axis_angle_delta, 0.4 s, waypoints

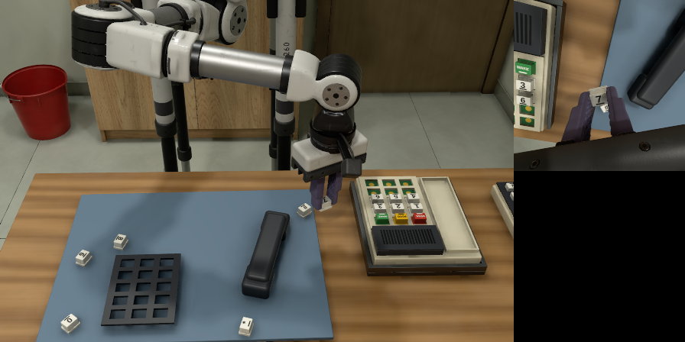R 653 185 91, 0 -1 -100, 43 -90 1, 19. Base. Camera 1336 58 725, -77 2 -64, 2 100 0

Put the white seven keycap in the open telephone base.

position: -5.6 13.1 -0.3; rotation: 0.02 0.00 -1.00 19.0; gripper: 1.5
base: 0.0 0.0 0.0
